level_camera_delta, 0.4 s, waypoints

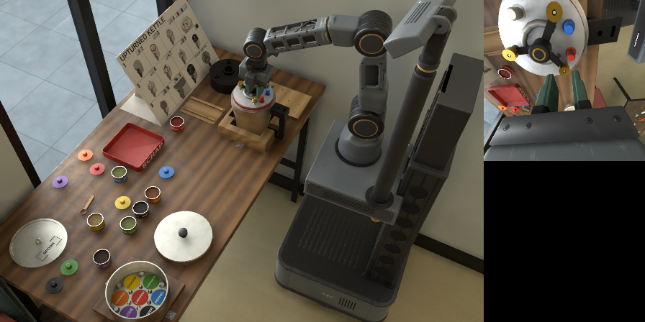R 47 1180 1241, 0 100 0, 89 0 -46, 24. Base. Camera 1420, 0 78 62, 100 0 0

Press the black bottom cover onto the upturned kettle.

R487472542500500500536 B501500500
